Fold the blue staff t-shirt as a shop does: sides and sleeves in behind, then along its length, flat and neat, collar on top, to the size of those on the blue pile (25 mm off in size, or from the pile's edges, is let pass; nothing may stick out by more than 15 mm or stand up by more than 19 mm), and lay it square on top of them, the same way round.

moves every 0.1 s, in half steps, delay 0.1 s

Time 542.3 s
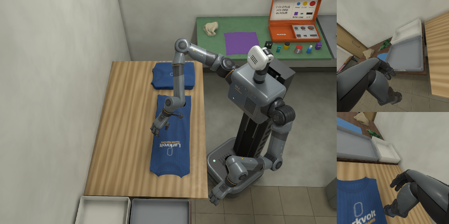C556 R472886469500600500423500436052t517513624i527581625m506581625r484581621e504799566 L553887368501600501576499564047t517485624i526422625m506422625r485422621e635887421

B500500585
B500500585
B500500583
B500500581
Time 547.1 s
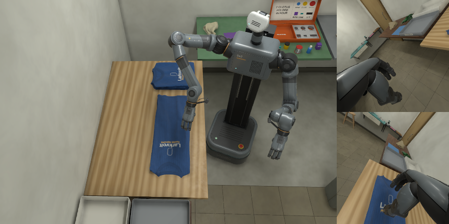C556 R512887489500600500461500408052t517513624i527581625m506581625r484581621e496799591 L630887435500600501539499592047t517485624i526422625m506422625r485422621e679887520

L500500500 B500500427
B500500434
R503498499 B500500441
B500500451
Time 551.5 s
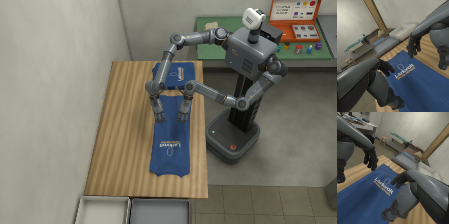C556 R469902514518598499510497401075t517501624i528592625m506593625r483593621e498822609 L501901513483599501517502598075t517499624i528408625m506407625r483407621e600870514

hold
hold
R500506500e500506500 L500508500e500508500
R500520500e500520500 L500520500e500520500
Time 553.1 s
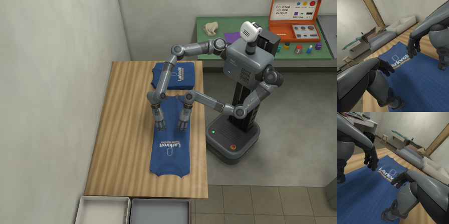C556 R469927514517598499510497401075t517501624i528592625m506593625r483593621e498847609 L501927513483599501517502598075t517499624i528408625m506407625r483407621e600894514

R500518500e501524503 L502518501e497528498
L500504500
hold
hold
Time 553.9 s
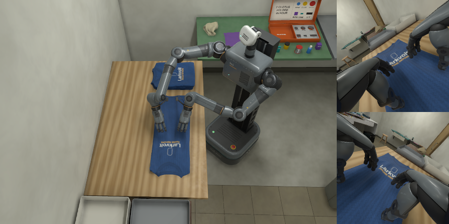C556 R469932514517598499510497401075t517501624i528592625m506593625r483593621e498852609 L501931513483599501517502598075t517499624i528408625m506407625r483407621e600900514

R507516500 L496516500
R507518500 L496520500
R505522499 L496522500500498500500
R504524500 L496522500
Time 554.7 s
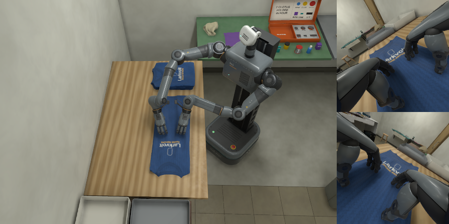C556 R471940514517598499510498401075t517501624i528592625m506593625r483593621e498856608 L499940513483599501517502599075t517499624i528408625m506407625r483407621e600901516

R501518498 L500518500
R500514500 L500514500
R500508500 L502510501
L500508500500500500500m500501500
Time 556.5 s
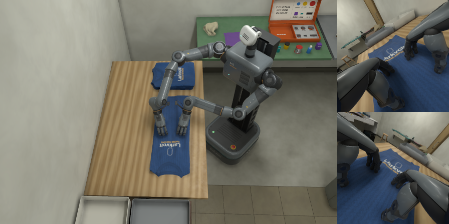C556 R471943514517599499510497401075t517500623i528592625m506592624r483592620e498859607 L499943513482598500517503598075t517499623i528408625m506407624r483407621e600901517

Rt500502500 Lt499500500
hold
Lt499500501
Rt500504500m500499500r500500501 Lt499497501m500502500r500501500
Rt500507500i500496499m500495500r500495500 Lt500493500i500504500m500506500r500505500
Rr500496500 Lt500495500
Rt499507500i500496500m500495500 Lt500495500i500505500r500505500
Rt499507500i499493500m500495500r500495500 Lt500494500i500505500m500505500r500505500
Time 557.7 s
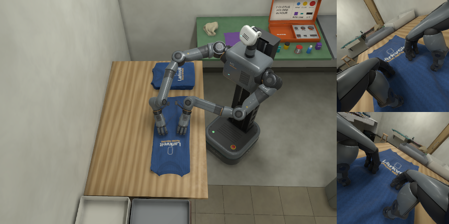C556 R471943514517599498510497401058t517509623i527583624m506586624r484587621e498859607 L499943513482598500517503598062t517493623i527415625m506415624r484415621e600901517

Rt500505500i499495500m500495500r500495500 Lt500494500i500505500m500505500r500505500
Ri500495500m500495500r500495500 Lt500495500i500505500m500505500r500505500
Rt500505500m500495500r500495500 Lt500495500i500505500r500505500
Ri500495500m500495500r500495500 Lt500495500i500505500m500504500r500505500
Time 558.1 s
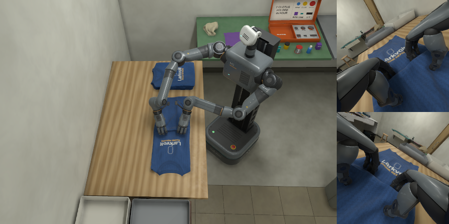C556 R471943514517599499510497401049t517513623i526577624m506581624r484582621e498859607 L499943513482598500517503598053t517490623i526421625m506420624r484420621e600901517

Rt500504500i500496500m500496500r500495500 Li500505500m500504501r500505500
Rt500504500i500496500m500496500r500495500 Lt500495501i499505500m500504501r500505500
Rt500505500i500496500m500496500r500495500 Lt500495500i499505500m500504500r500505500
Ri500496500m500496500r500495500 Lt500495500i499506500m500505500r500505500
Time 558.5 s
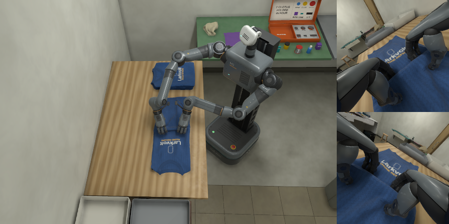C556 R471943514517599499510497401042t517515623i526571624m506576624r485577621e498859607 L499943513482598500517503598046t517487624i526426625m506424625r485425621e600901517

Rt500504500i500496500m500496500r500495500 Lt500495500i499506500m500505500r500505500
Rt500504500i500496500m500496500r500495500 Lt500494500i499506500m500505500r500505500
Rt500504500i500496500m500496500r500495500 Li499506500m500505500r500505500
Rt500505500i500496500m500496501r500495500 Lt500494499i499507499m500505500r500505500
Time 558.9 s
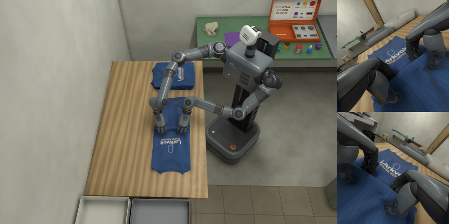C556 R471943514517599499510497401034t517518623i525566624m506572624r485573621e498859607 L499943513482598500517503598037t517484624i525432625m506429624r485431621e600901517

Ri500496500m500496501r500495500 Lt500494499i499507499m500504500r500505500
Rt499505500i500496500m500496500r500495500 Lt500494500i499507500m500504501r500505500
Rt499505500i500496500m500495500r500495500 Lt499495500m500504500r500505500
Rt500505500i500495500m500495500r500495500 Lt499495500i499506500m500504500r500505500
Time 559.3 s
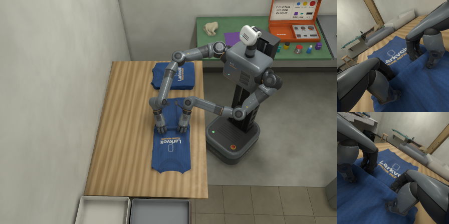C556 R471943514517599499510497401026t517522624i525562625m506567624r486568621e498859607 L499943513482598500517503598026t517479623i525439625m506434624r486436621e600901517

Rt500505500i500495500r500495500 Lt500494500i499507499m500505500r500505500
Rt500506500i500495500m500496500r500495500 Lt500494500i499507499r501506500
Rt500506500i500495500m500496500r500495500 Lt500493500i499507499m500504500r501506500
Rt500506500i499495500m500496501r500495500 Lt500492500i499507499m500505500r501506500
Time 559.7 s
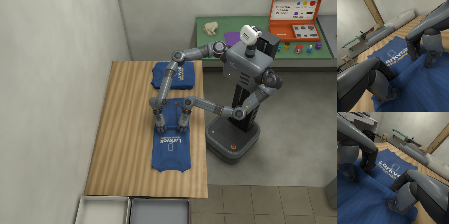C556 R471943514517599499510497401017t517526624i524557625m506563624r486562621e498859607 L499942513482598500517503598017t517476624i524445625m506439624r486441621e600901517

Rt500507499i499494499m500496500r500495500 Lt500497499r501506499
Rt500508499i499494499m500495500r500495500 Lm500505500r501506499
Rt500506500i499494499m500494500r500495500 Lm500505500r501506499
Rt500503500r501494500 Lm500505500
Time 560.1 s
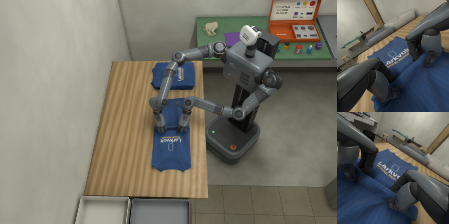C556 R471943514517599499510497401010t517529624i524552625m506559625r487557621e498859607 L499942513482598500517503598013t517475624i524449625m506443625r487448621e600901517

Rt500510498i500494498m500497499r501492500 Lm500505500
Rt502523493i499488495m500494497 Lt500496500i500501500m500501500
Rt503533487i499483492m500491495 Lt501484497i499508497m500503498
Rt504535486i499482491r501494497 Lt502473492i499514494m500506496
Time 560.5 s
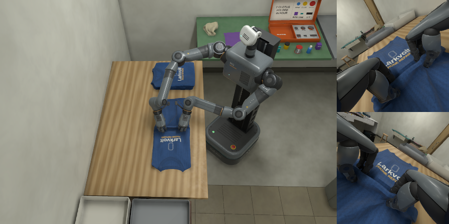C556 R471943514517599498510497401007t517529625i524549625m506556624r487551622e498859607 L499942513482598500517503598011t517476624i524450625m506447625r487452621e600901517

Rr501494497 Lt503466488i499518491m500509495
Lm500509496
Rt504532487 Lm500508497
Ri498480491 Lm500508497
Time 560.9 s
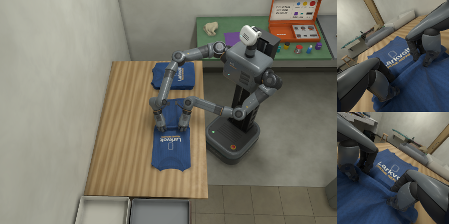C556 R471943514517599499510497401003t517532624i524551625m506553623r487548621e498859607 L499943513482598500517503598005t517471624i524451625m506448624r487451621e600901517

hold
Lt503469488
Rm500494498 Lm500508496
hold
hold
Rt504533487m500493497
hold
hold
Rt504533486
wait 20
L498508499
R500504504e500492496 L498500499e499492497
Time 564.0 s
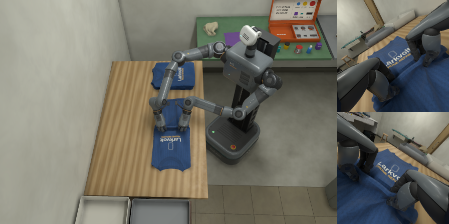C556 R471943514517599499510497401003t517532624i524551625m506553624r487548621e498859607 L499942513482598500517503598005t517471624i524450625m506448624r487451621e600901517

R498492503e500480496 L498490499e500480496
R499478502e501470498 L499476497e501468498
R502462501e501462498 L501462498m500508496e502460501
R502448501e500454500 L502450501e500456500
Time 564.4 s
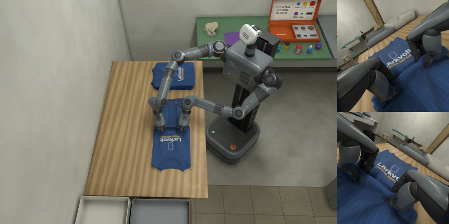C556 R471941514517598499510497401003t517532624i524551625m506552624r487547621e498855607 L499940513483598500517503599004t516470623i524450625m506449624r487451621e600898516

R502444501e499452502 L502444501e498456499
R500452500e500456500 L500450500e498458499
R500460500e500460500 L500458500e500460500
R500460500e500460500 L500460500e500460500
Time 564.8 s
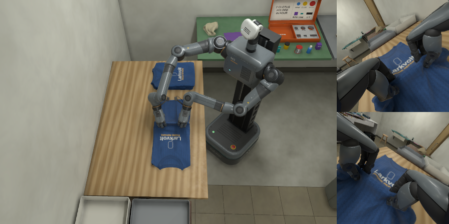C556 R471930514517598499510497401003t517532624i524551625m506552624r487547621e498845607 L499929513483598500517503599004t516470623i524450625m506449624r487451621e600888516

R499460502e501460498 L500462500e500460500
R499460502e501460498 L502460501e500460500
R502462501e501462498 L502460501e500460500
R501460498e501460498 L500460500e500460500
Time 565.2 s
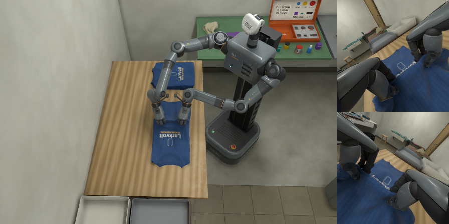C556 R471921514517598499510497401003t517532624i524551625m506552624r487547620e498836607 L499920513483598500517503599004t516470623i524450625m506449624r487451621e600879516

R500458500e500460500 L500460500e500460500
R500458500e500460500 L500458500e500458500
R502460501e501460498 L502460501e500458500
R502458501e501458498 L502458501e500458500
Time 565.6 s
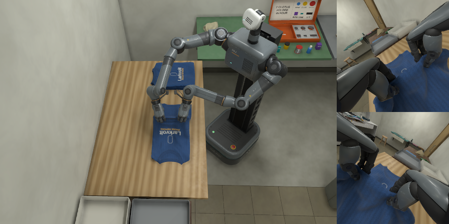C556 R471912514517598499510497401003t517532624i524551625m506552624r487547620e498827607 L499911513483598500517503599004t516470623i524450625m506449624r487451621e600870516

R500458500e501460498 L500460500e500458500
R500458500e501460498 L500458500e500458500
R500458500e501458498 L500458500e500458500
R500462500e501460498 L502462501e502460501
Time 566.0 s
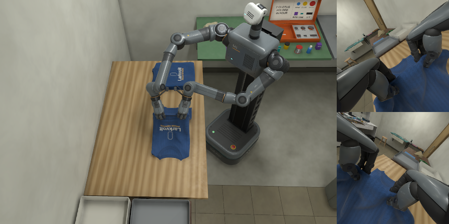C556 R471903514517598499510498401003t517532624i524551625m506552624r487547620e498818607 L499902513483598500517503599004t516470623i524450625m506449624r487451621e600861516

R500472500e501468494 L502472501e502462501
R502486501 L502484501e502476501
hold
hold
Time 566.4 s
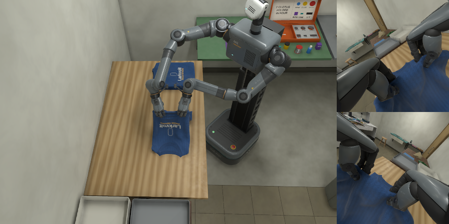C556 R471897514517598499510497401003t517532624i524551625m506552624r487547620e499811606 L499896513483598500517503599004t516470623i524450625m506449624r487451621e600854516

hold
hold
L501498498
hold
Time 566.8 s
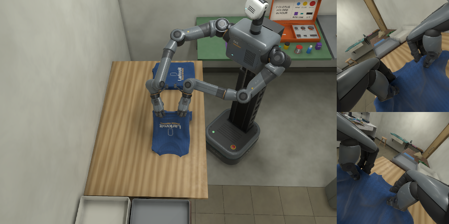C556 R471897514517598499510497401003t517532624i524551625m506552624r487547620e499811607 L499896513483598500517503599004t516470623i524450625m506449624r487451621e600854517

hold
hold
hold
R500498500
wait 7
R500492500 L502492501
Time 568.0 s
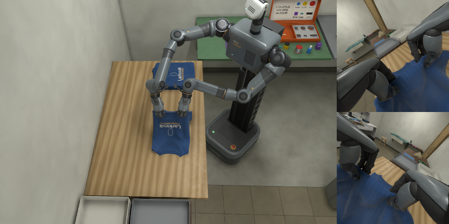C556 R471897514517598499510497401003t517532624i524551625m506552624r487547620e499811606 L499896513483598500517503599004t516470623i524450625m506449624r487451621e600854516

R500486500 L502486501
R502482501 L500482500
R502482501 L500480500
R499478502 L502478501
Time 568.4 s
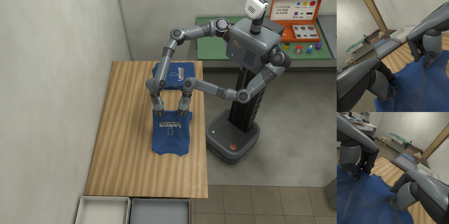C556 R471894514517598499510497401003t517532624i524551625m506552624r487547620e498810607 L499893513483598500517503599004t516470623i524450625m506449624r487451621e600853516

R500476500498500499500 L502476501497500501500
R502474501 L502476501
R502472501497500501500 L502474501498500499500
R500470500497500501500 L500470500498500499500
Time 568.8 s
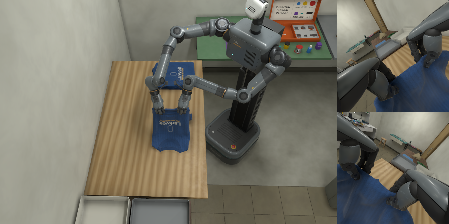C556 R471889514518598498510497401003t517532624i524551625m506552624r487547620e498808609 L499888513482598499517504599004t516470623i524450625m506449624r487451621e599853516

R500470500 L500468500497500501500
R500468500497500501500 L499468502497500501500
R502468501496500500500 L502468501496500500500
R502466501e499480509 L502468501
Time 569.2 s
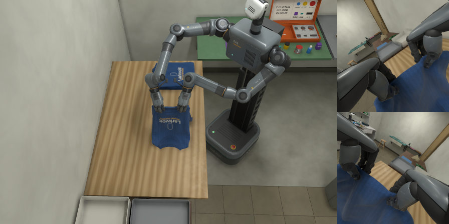C556 R471883514517598496510494401003t517532624i524551625m506552624r487547620e497805612 L499882513482598497517506598004t516470623i524450625m506449624r487451621e598851515

R502464501497500501500e498480508 L502466501496500500500
R500464500496500500500e500484512 L501464503496500500500
R499466502496500500500e501486514 L501464503496500500500
R501464503496500500500e499486513 L500464500496500500500
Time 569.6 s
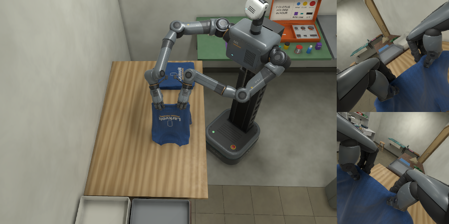C556 R471875514517598493510491401003t517532624i524551625m506552624r487547620e497801614 L499874513483598494517509598004t516470623i524450625m506449624r487451621e597849515

R501464503496500500500e501486514 L502464501496500500500
R502464501495500501500e501486514 L502464501495500501500
R500462500495500501500e501488514 L502464501495500501500
R500462500496500500500e502488513 L501462498495502501500
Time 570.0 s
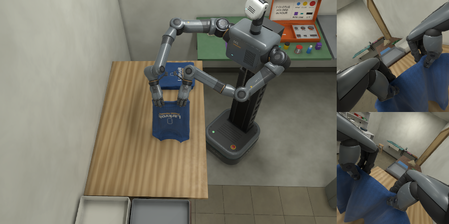C556 R471868514517598489510488401003t517532624i524551625m506552624r487547620e497798617 L499867513482598490516513598004t516470623i524450625m506449624r487451621e595847514

R500464500494502499500e502486513 L501462498494504499500
R500462500493504500500 L500462496493504500500
R500462500493504500500 L499462495493504500500e494480487
R500464500490506501500 L500464493491506499500
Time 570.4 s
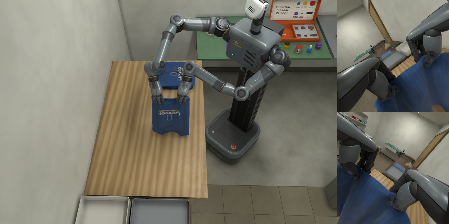C556 R471860514517597485508483402003t517532624i524551625m506552624r487547620e498795621 L499859513482597486519517597004t516470623i524450625m506449624r487451621e593844513

R501466498490508501500 L498466492490508501500
R498468499493508500500 L498470492492508502500
R498470499493508500500 L499470490493508500500
R498472499492508502500 L499472490493508500500
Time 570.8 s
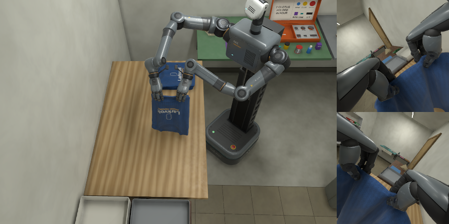C556 R470852514515596478503477403003t517532624i524551625m506553624r487547620e498792625 L498852511480596481524524594004t517470623i524450625m506448624r487451621e593841510

R499476497492508502500 L499476490492510502500m500509496
R498478499493510500500 L497478489492510502500
R498480499493510500500 L497480486493510500500
R499482497495510501500 L497482486495510501500
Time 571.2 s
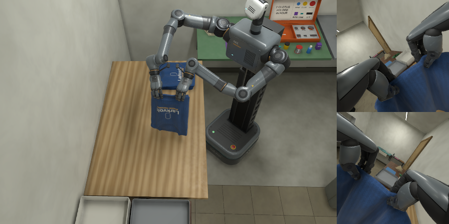C556 R470847513513595471496471404003t516532624i524551625m506553624r487547620e499790628 L498847508478595477530529591004t517470623i524450625m506449625r487451621e594839507

R498484496495512501500 L495482485495512501500
R498486496495512501500 L495484485495512501500
R499488497495512501500 L497486486495512501500
R499490497495512501500e507476504 L497490486495512501500
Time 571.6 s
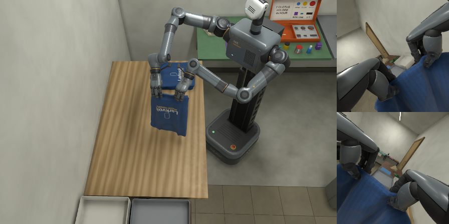C556 R469844512509594466488467406003t516532624i524551625m506553624r487547620e500787630 L496843505476594475538533587004t517470623i524450625m506449625r487451621e595837503

R499490497496510502500 L496492488496510502500
R499490497496510502500 L496492488496510502500
R498494499497508501500 L497492489496508502500
R500496500497504501500
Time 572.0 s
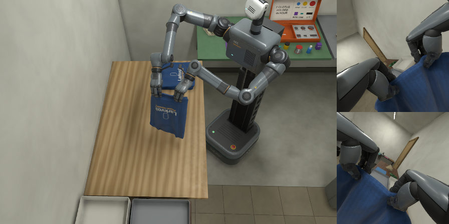C556 R468842511505593463482465408003t516532624i524551625m506553624r487547620e501782631 L495841502472593474544536582004t517470623i524450625m506449625r487451621e597837500

L500498500500502500500
hold
hold
hold
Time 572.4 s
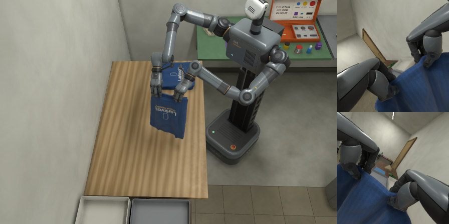C556 R468842511505592462481464409003t516532624i524551625m506553624r487547620e502781631 L495841502472592474545536582004t517470623i524450625m506449625r487451621e598837499

L501500498
hold
hold
hold
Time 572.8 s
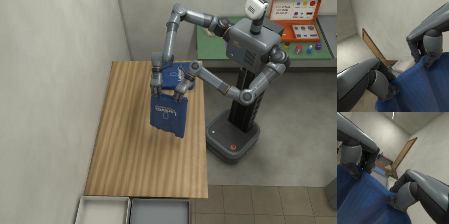C556 R468842511505592462481464409003t516532624i524551625m506553624r487547620e502781631 L495841501472592474545536582004t517470623i524450625m506449625r487451621e598837499

hold
hold
hold
hold
hold
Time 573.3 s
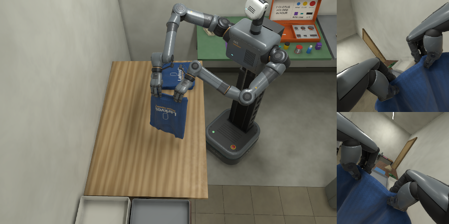C556 R468842511505592462481464409003t516532624i524551625m506553624r487547620e502781631 L495841501472592474545536582004t517470623i524450625m506449625r487451621e598837499

hold
hold
hold
hold
R502500497 L500498496498502499500
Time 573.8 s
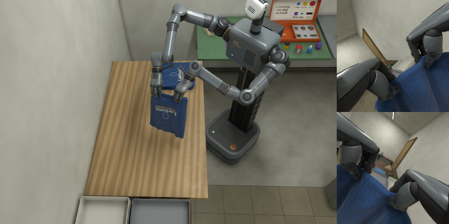C556 R468842511505592462481464409003t516532624i524551625m506553624r487547620e502781631 L495841501472592474545536582004t517470623i524450625m506449625r487451621e598837499

R502500492501500503500 L501498491498504496500
R503498488501500505500 L501498487498508496500e509492485
R505498487501500505500 L503498483498510496500
R506500485501502505500 L504500481496510495500
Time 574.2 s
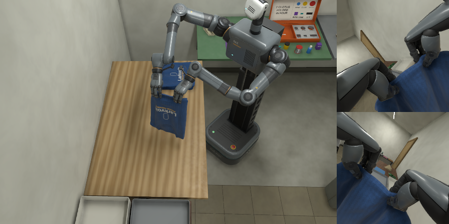C556 R468842509502593463482464409003t516532624i524551625m506553624r487547620e502780630 L495841499473593474549537579004t517470623i524450625m506449625r487451621e599836498

R505498484502502508500 L502500480497510493500
R505498484502500508500 L502498478497512493500
R506500482502500508500e503484479 L502498478495512492500
R504500481502500508500e497506489 L503500476495514492500
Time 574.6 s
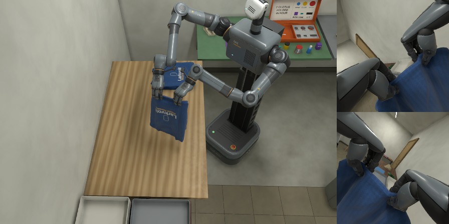C556 R469842506497593464483464408003t516532624i524551625m506553624r487547620e503775625 L495841495475593474557536574004t517470623i524450625m506449625r487451621e601835495

R504498481502500508500e490524497 L501498475495514492500
R504498481502502508500 L501498475495514492500
R504498481502502508500 L500498477495514492500
R504498481502500508500 L503500476495512492500
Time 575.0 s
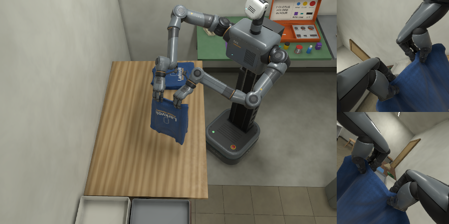C556 R471842502492594467485466407003t516532624i524551625m506553624r487547620e501778623 L495841489478594473566535566004t517470623i524450625m506449625r487451621e604833491

R506498482502500508500 L503498476496512495500
R506498482502500508500 L502498478496512495500
R505500484503500507500 L502500480497512493500
R504498486503500507500 L501498482497512493500
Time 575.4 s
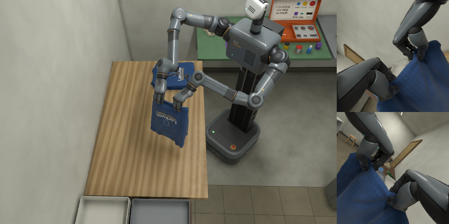C556 R472842498486594468487467407003t516532624i524551625m506553624r487547620e500781621 L496841484480594472574534559003t517469623i524450625m506449625r487451621e606832488

R503498488503500507500 L501498482496510495500
R503498490502500504500 L501498487498508496500
R503498490502500504500 L502500489498506496500
hold
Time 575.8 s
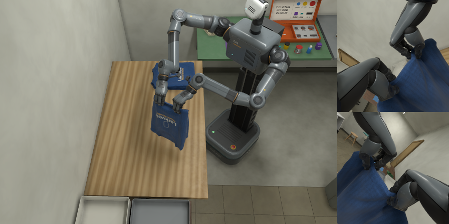C556 R472842495483594471488468406003t516532624i524551625m506553624r487547620e500782618 L496841481481594471579532553003t518469623i524450625m506449625r487451621e608831486

hold
hold
hold
hold
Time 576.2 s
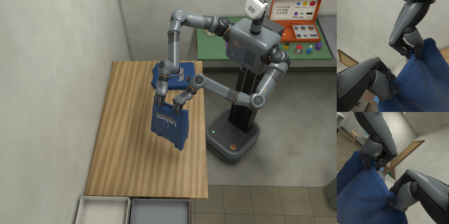C556 R472842495482594471488469406003t516532624i524551625m506553624r487547620e500782617 L496841480482594471579532552003t518469623i524450625m506449625r487451621e608830486

hold
hold
hold
hold
hold
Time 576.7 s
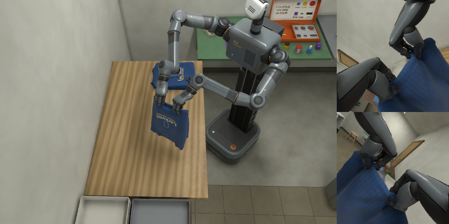C556 R472842495482594471488469406003t516532624i524551625m506553624r487547620e500782617 L496841480482594471579532552003t518469623i524450625m506449625r487451621e608830486

hold
hold
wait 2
B500500496
B500500487
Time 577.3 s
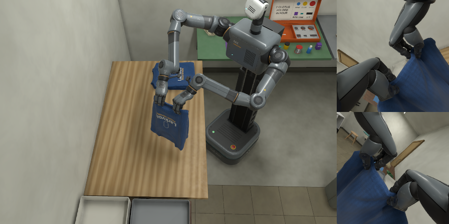C556 R472842495482594471488469406003t516532624i524551625m506553624r487547620e500782617 L496841480482594471579532552003t518469623i524450625m506449625r487451621e608830486

B500500476
R497500505 B500500465
L497498505 B500500456
B500500448
